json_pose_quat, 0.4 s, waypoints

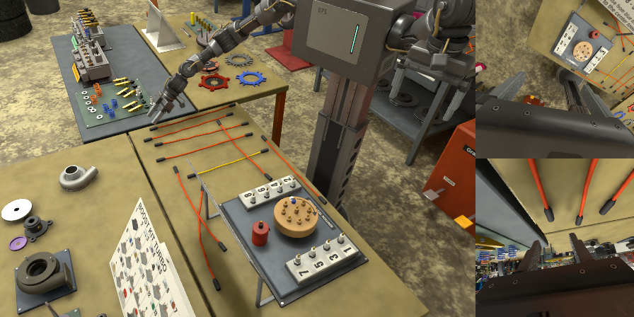R 517 -654 874, 68 -19 -71, 26 96 -1, 56. L 471 422 1451, 0 0 -100, 0 -100 0, 110. Base. Camera 1221 587 1876, -53 -51 -68, -70 71 2
{"right": {"position": [0.517, -0.654, 0.874], "rotation": [0.379, 0.122, 0.916, -0.055], "gripper": 0.056}, "left": {"position": [0.471, 0.422, 1.451], "rotation": [0.000, 1.000, 0.000, 0.000], "gripper": 0.110}, "base": [0.000, 0.000, 0.000]}

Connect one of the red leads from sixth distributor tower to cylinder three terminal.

{"right": {"position": [0.517, -0.654, 0.814], "rotation": [0.378, 0.135, 0.914, -0.052], "gripper": 0.032}, "left": {"position": [0.472, 0.422, 1.451]}}
